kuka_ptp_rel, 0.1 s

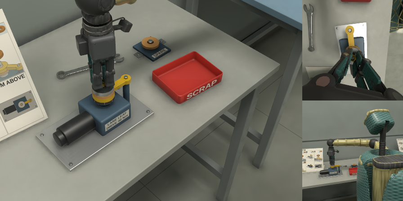R joints 101 -3 92 83 101 92 -163, 646 319 150, 0 0 -100, -93 36 0, 13. Torso joints 524. Camera 38 731 818, 51 -48 -71, -67 -74 2

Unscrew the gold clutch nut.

GRIP(26.2)
